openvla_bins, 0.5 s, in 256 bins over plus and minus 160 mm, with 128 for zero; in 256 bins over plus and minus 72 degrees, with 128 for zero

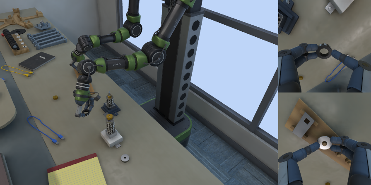R -392 -139 1483, -1 78 63, 95 21 -24, 24, tips 0 -20 128, 12 21 130, -12 20 130. L -261 104 1080, -2 78 63, -29 59 -75, 30, tips 0 24 129, 12 -23 130, -12 -23 131. Base. Camera 848, 1 -78 -63

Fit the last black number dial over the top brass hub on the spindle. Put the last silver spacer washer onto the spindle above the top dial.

128 128 128 128 128 128 41 128 128 128 128 128 128 128 128 128 172 64 159 128 140 137 32 128 128 128 128 128 128 128 128 128 128 128 128
